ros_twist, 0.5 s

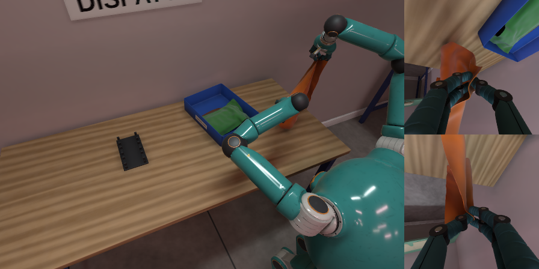R 525 -283 426, 34 -48 -81, 94 22 26, 0, tips 0 -5 145, 12 3 147, -12 2 147. L 510 -111 228, 56 -46 -69, 79 55 27, 0, tips 0 5 147, 12 -6 147, -12 -5 148. Base. Camera -27 711 977, 57 -39 -72, -55 -83 1

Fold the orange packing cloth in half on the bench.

right_twist: {linear: {x: -0.007, y: -0.007, z: -0.025}, angular: {x: 0.24, y: -0.08, z: -0.01}}
right_gripper: {position: 0.000}
right_thumb: {thumb_x: 0.000, thumb_y: 0.000, thumb_z: 0.000}
right_index: {index_x: 0.000, index_y: 0.000, index_z: 0.000}
right_middle: {middle_x: 0.000, middle_y: 0.000, middle_z: 0.000}
left_twist: {linear: {x: -0.001, y: 0.063, z: 0.062}, angular: {x: 0.34, y: 0.06, z: -0.16}}
left_gripper: {position: 0.000}
left_thumb: {thumb_x: 0.000, thumb_y: 0.000, thumb_z: 0.000}
left_index: {index_x: 0.000, index_y: 0.000, index_z: 0.000}
left_middle: {middle_x: 0.000, middle_y: 0.000, middle_z: 0.000}
cmd_vel: {linear: {x: 0.000, y: 0.000}, angular: {z: 0.000}}
